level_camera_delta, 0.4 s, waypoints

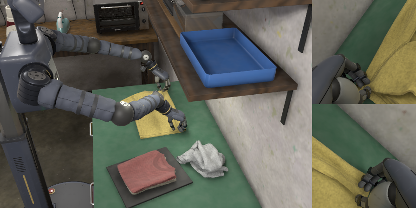R 84 1038 1311, 0 100 0, 98 0 22, 13, tips 15 33 124, 21 61 125, 4 61 125, -12 61 121, -28 64 109. L 17 1036 1684, 0 100 -1, -95 0 31, 4, tips 16 -40 122, 21 -58 124, 4 -61 125, -13 -57 122, -28 -58 109. Base. Camera 1856, -1 56 83, 100 2 0

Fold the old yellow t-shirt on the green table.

R500497500500500500516t500491500i500511500m501511500r500508500l500509500 L499497502501498500502t500504501i500497500m500499500r500498500l500497500 B500500500
